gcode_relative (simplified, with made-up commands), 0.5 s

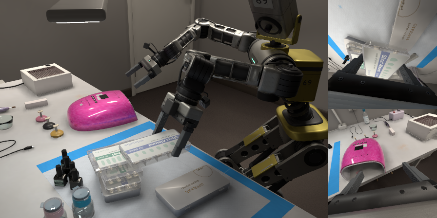R 606 -39 108, 77 35 -53, 46 -88 9, 110. L 419 507 142, 39 26 -89, -56 83 0, 96. Camera 367 1191 576, 8 -89 -44, -100 -8 0

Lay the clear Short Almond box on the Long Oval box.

T1 G91 G1 X0.0 Y-0.1 Z0.0 A0.0 B0.0 C0.0 S110.0
T2 G91 G1 X91.7 Y-13.4 Z-8.0 A-0.1 B0.1 C-2.7 S92.8
